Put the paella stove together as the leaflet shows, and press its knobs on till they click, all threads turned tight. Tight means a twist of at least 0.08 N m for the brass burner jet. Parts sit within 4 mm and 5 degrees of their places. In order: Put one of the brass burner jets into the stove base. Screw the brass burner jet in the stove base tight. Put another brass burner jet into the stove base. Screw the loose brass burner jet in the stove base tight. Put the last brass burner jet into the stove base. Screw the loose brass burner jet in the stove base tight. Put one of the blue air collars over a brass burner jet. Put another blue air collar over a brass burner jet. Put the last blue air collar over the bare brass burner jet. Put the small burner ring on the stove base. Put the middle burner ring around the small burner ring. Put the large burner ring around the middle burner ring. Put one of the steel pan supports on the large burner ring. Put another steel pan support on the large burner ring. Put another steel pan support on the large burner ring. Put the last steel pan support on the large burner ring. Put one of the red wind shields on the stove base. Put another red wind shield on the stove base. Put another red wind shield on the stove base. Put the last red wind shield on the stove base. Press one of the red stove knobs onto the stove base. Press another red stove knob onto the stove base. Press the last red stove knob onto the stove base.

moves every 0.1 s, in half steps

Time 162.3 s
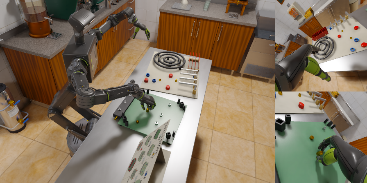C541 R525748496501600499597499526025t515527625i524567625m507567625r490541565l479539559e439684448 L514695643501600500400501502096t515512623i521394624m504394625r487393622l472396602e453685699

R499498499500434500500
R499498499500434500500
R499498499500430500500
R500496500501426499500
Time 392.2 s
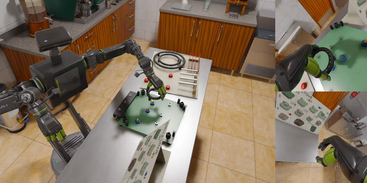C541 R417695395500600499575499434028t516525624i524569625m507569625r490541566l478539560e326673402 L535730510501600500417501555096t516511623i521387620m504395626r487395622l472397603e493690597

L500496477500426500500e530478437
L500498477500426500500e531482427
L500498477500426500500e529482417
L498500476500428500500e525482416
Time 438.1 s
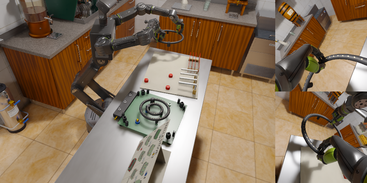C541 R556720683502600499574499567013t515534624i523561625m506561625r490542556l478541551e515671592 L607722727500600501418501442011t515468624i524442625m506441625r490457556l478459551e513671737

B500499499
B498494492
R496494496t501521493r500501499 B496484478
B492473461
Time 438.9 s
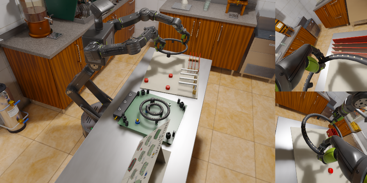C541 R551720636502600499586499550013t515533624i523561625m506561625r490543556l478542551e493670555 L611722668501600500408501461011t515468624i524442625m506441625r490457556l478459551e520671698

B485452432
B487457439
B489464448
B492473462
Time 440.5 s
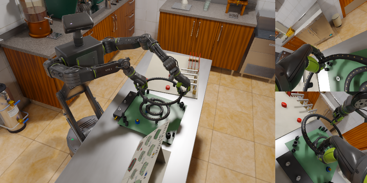C541 R509720507501600498600499494013t515534625i523561625m506561625r490543556l478542551e416670473 L577722500501600500402501519011t515468624i524442625m506441625r490457556l478459551e519671576

B509476465
L497496506500500500500 B505487481
hold
hold
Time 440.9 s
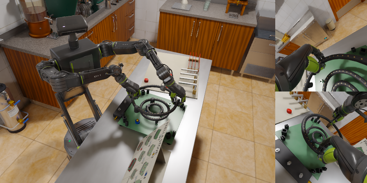C541 R500720493501600499599499487013t515534625i523561625m506561625r490543556l478542551e406670466 L567722481501600501403501526011t515468624i524442625m506441625r490457556l478459551e515671561

hold
hold
hold
hold
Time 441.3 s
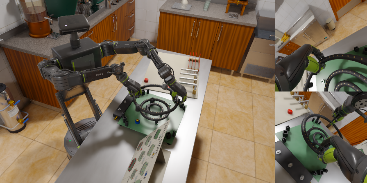C541 R502720494500600498599499487013t515534625i523561625m506561625r490543556l478542551e406671466 L569722483500600500403501525011t515468624i524442625m506441625r490457556l478459551e515671561

L494494500
hold
hold
R499516501 L500512503
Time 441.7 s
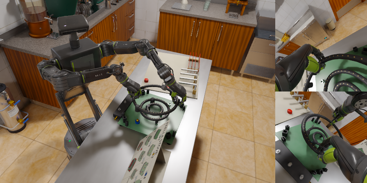C541 R501720494500600498599499487013t515534625i523561625m506561625r490543556l478542551e406671466 L568722483501600500403501525011t515468624i524442625m506441625r490457556l478459551e515671561

R500536500 L501532499
R500554500 L501550499
R497560500 L500558500
R496554502 L499550501
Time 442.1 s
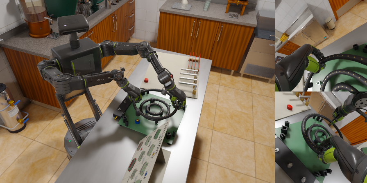C541 R502731494500600498599499487013t515534624i523561625m506561625r490543556l478542551e407676465 L569733482500600500403500525011t515468624i524442625m506441625r490457556l478459551e516676561

R494536503 L497534503
R493516504e503508500 L497514503
Re501500501 L496500502
R494496503
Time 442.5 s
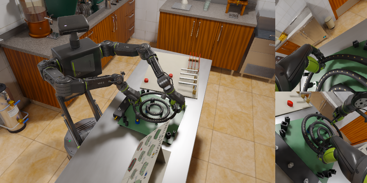C541 R502737494501600498599499487013t515534624i523562625m506561626r490543556l478542551e408679465 L569738483501600500403501525011t515468624i524442625m506442625r490457556l478459551e517679561

R496496502
hold
hold
L496494502501500499500
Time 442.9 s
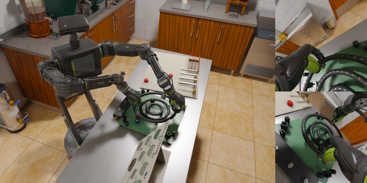C541 R502737494501600498599499487013t515534624i523562625m506561626r490543556l478542551e408679465 L569738482501600500403501525011t515468624i524442625m506442625r490457556l478459551e517679561

R494496500504500498500 L496494499504500498500
R493498499510500498500 L496496496507502498500
R494500497 L496498496
R496502499 L497502500503500497500
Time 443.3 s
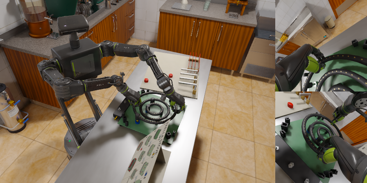C541 R502738493501600502599499487013t515534624i523562625m506561626r490543556l478542551e407680464 L569739482501600504403500526011t515468624i524442625m506442625r490457556l478459551e516679558

R496504502 L499504504
R496506504 L497504503
R494506503 L497504503500500500500
R496508502 L497504500e496504490
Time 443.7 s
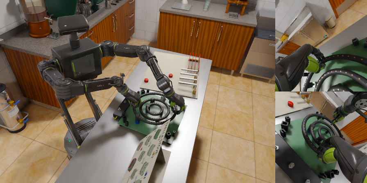C541 R502740494501600502599499487013t515534624i523562625m506561626r490543556l478542551e407682464 L569741482502600504403501526011t515468624i524442625m506442625r490457556l478459551e516680558

R494508500 L497506500t501479493i498511496m500508497e496504490
R494506500 L497504500
R496508502 L497506503
R496508502 L497504503
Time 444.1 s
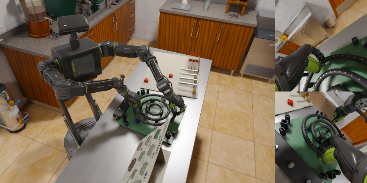C541 R502742493501600502599499487013t515534624i523562625m506561626r490543556l478542551e408683463 L569744482502600504403501526011t515468624i524442625m507442625r490457556l478459551e516681558

R496506502 L497506503
R494506500 L496506502
hold
R497496500500500500500 L496496502
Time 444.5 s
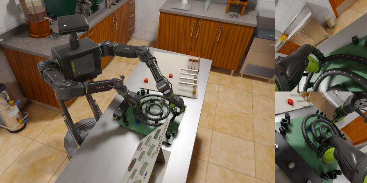C541 R502743494502600502599499487013t515534624i523562625m506561625r490543556l478542551e408684463 L569745482502600504403501526011t515468624i524442625m507442625r490457556l478459551e516682558

R497496500 L497496500
hold
Rt501521492m500490496
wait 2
R496498502t500519493i499490497m500491497 Lt501481493i498510496m499507496
R494498500t500509498i499495499m500496499 Lt500491498i499504499m500503499
Rt500499500i500501500m499500500 Lt500501500i500499500m500499500
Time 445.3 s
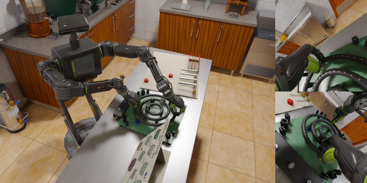C541 R502743493501600502599499487014t515534625i523563626m507562626r490543556l478542551e408684463 L569745482502600504403501526012t515469624i524442626m507441626r490457556l478459551e516682557

R496496502t500497500i500502500m499502500 Lt500503500i500497500m500497500
Rt500495499i500504499m500504499 Lt500504500i500496500m500496500
Rt500496500 Lt500504500i500493500m500493500r500501502l500501501
Ri500502500 Li500495500m500495500r500502506l501502505
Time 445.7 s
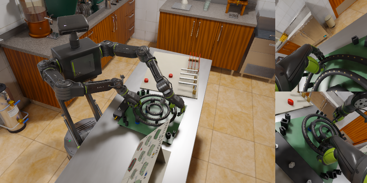C541 R502743494501600502599499487022t515529624i523566625m507565625r490543556l478542551e407684463 L569744482502600504403501526023t515473624i524436626m507435626r490458557l478459552e516682557

Ri500499500m500503500 Lt501500500r500501504l500501504
Lt500499500r501503504l501501503
Rm500503501 Lr501502504l500500502
L496496502t500499500
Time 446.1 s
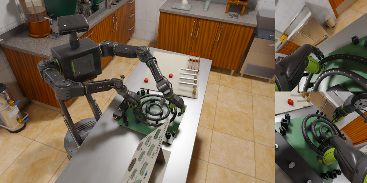C541 R502743494501600502599499487022t514528625i523565625m506565625r490543556l478542551e407684463 L569745482502600504403501526024t515473624i524434626m507434625r491461563l478460556e516682557

Rm500504501 Lr500500502l500500502
Lr500500502
Rm500504501 Lr499499502l501501503
Ll501500502
Rm500505501
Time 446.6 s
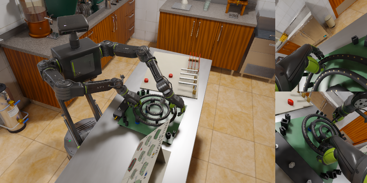C541 R502743494501600502599499487022t514528625i523565625m506566625r490543556l478542551e408684463 L569744482502600504403501526023t515472624i524434626m507434625r490460566l479461559e516682557

hold
hold
L494498497
Rm501505502
hold
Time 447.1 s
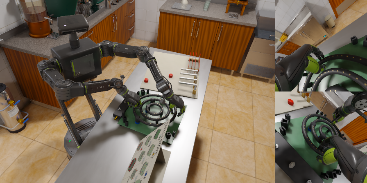C541 R502743493501600502599499487023t514528625i523565625m506566626r490543556l478542551e408684463 L569744482502600504403501526023t515472624i524434626m507434625r490460566l479461559e515682557

Rm501506502
hold
R497492500 L497490503
R497472500 L496468502
R494444497500502500500 L494442503500502500500
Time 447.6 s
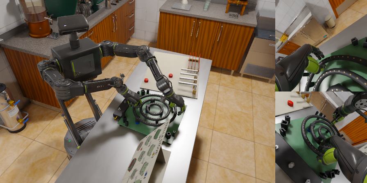C541 R502739493501600502599499487025t515528625i523565625m507571627r490543556l478542551e407683463 L569740482502600504403501526023t515472624i524434626m507434625r490460566l479461559e515681557

R483418492500508500500t500499500m500498499r500498502l500499502 L489416506500508500500
R471400486499512501500m499495499r500499503l500499503e476444499 L483394512499514501500
R469388484499514501500m499495499r500498507l501497504e472434503 L479384516499520501500
R466388481500516500500l501499505 L475384520499522501500
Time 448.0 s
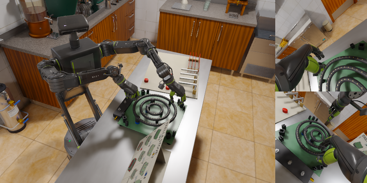C541 R497717490502600502597499478024t514527625i523565625m506567626r490541561l479539555e402671463 L566718484502600503407501537023t515472624i524434626m507434625r490460566l479461559e516671564

R454394475500520500500i500501500m500499499 L467390532499524501500e501450551
R440406464499522501500t501500500r500500502l500500503 L453402543499526501500e504452568
R424424455499522501500r500500502 L436424558499528501500e509464586
R413442449499522501500r500500502l500500502 L422444570499528501500e510478596
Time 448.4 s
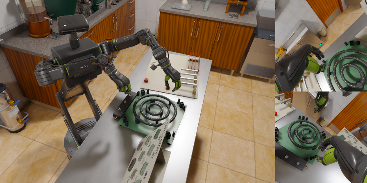C541 R483699482502600501592499462024t515528625i523566625m506566625r490540564l478539558e390660462 L555700494502600501416501555023t515472624i524434626m507434625r490460566l479461559e517661579

R404460444499522501500r500500502 L415462577499526501500e509492600
R401474441499522501500 L413478580500526503500e506504597
R400488437499524501500 L413490582500526503500e503514595
R400496437499524501500 L413496580500524503500e502520588
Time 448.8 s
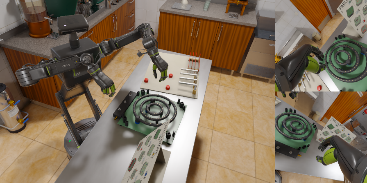C541 R462695470502600500584498446024t515528625i523566625m506566625r490540566l478539559e370658457 L537695511501600499428501570023t515472624i524434626m507434625r490460566l479461559e519661602

R398498436499524501500 L415500577500520503500e499524576
R397498437500522503500 L424500568500516503500e497524564
R398500438500522503500 L442500552503512503500e497520547
R398498438499522501500 L461498535503508503500e496512527
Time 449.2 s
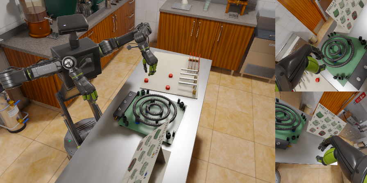C541 R440694456502600500574499433024t515528625i523566625m506566625r490540566l478539559e350662456 L523695524501600499437501577023t515472624i524434626m507434625r490460566l479461559e518666616

R400500437499520501500 L482500516
R401498438499518501500
R405498443499516501500
R415498449500514503500e434528517 L499498501
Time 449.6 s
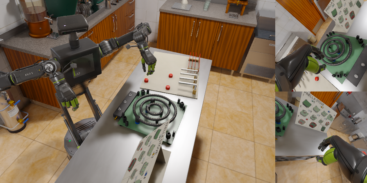C541 R419695443501600499565498424024t515528625i523566625m506566625r490540566l478539559e331670458 L521696525500600500437500578023t515472624i524434626m507434625r490460566l479461559e518667618

R434498462500510503500e452520515 L497498503
R457498475499506501500e471514511
R480498489
hold
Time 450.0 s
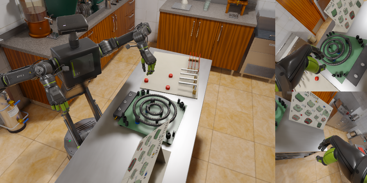C541 R411695438501600499562499421024t515528625i523566625m506566625r490540566l478539559e324673461 L521696525500600500437500578023t515472624i524434626m507434625r490460566l479461559e518667618

R500498503
hold
hold
hold
B501499494
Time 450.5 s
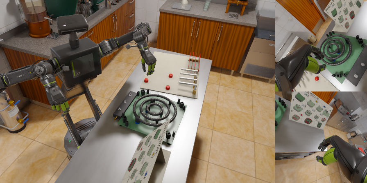C541 R412695438500600499562499421024t515528625i523566625m506566625r490540566l478539559e324673461 L521696525500600500437500578023t515472624i524434626m507434625r490460566l479461559e518667618

B503497480
B505494463
B507492448
B509491438
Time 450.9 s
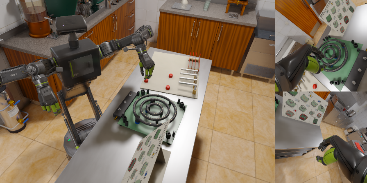C541 R399694435500600499554499416024t515528625i523566625m506566625r490540566l478539559e313673465 L516696511499600500445500584023t515472624i524434626m507434625r490460566l479461559e521667603

B509490433
B509490435
B508491442
B506493453
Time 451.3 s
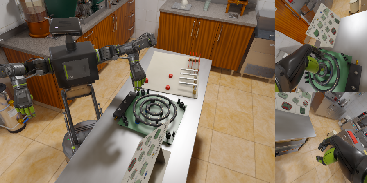C541 R371695431500600499537499407024t515528625i523566625m506566625r490540566l478539559e294673478 L501696483500600500462500592023t515472624i524434626m507434625r490460566l479461559e525667573

B504495469
B502498487
hold
hold
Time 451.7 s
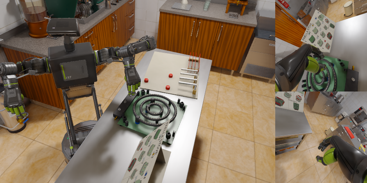C541 R363695432500600499531499405024t515528625i523566625m506566625r490540566l478539559e288673483 L496696476500600500467500595023t515472624i524434626m507434625r490460566l479461559e524667564

hold
hold
hold
L524498512500492500500t500502500i500497500m500498500
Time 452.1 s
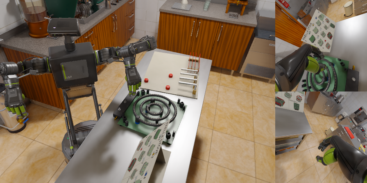C541 R364695431500600499531499405024t515528625i523566625m506566625r490540566l478539559e289673482 L496696476500600500467500594023t515472624i524434626m507434625r490460566l479461559e524667565

L553498526499480501500
L581498539497468503500t500502500i500498500
L597498546497460506500
L606498549497454506500
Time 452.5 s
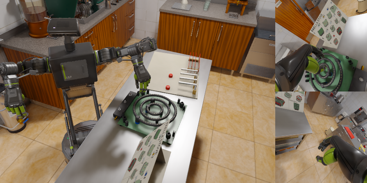C541 R364695432500600499531499405024t515528625i523566625m506566625r490540566l478539559e289673482 L512696483497600498448500585028t515474624i524432626m507432625r490460566l479461559e527674572

L609498551496448504500
L609498551496442502500e502526535
L609498554496438502500
L606496557494436503500
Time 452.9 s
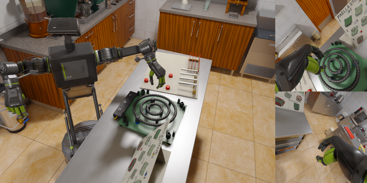C541 R364695432500600499531499405024t515528625i523566625m506566625r490540566l478539559e289673482 L536696494495600493417500556028t515474624i524432626m507432625r490460566l479461559e527680580

L604498559494432503500
L604498559493430502500
L603498560493430499500
L603498566493428499500
